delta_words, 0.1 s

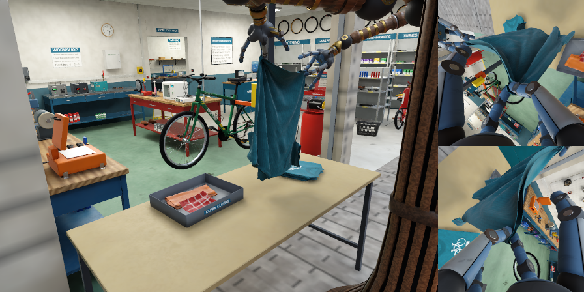R 502 105 1755, -80 58 -16, -40 -31 86, 0, tips 0 -10 182, 115 0 177, 0 8 183, -115 0 177. L 224 -2 1528, 21 77 60, 8 60 -80, 1, tips 0 8 178, 115 0 177, 1 -13 179, -115 0 177. Base. Camera 789, -1 29 96, 100 3 0

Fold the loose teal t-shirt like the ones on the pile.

R right 8 up 21 near 10 tipnear 1 ccw 4 tipright 4t500536473i500500500m500448459r500500500 L down 9 near 25 tipnear 1 cw 7 tipleft 1 close 1t500471478i500500500m499542466r500500500 B500500500
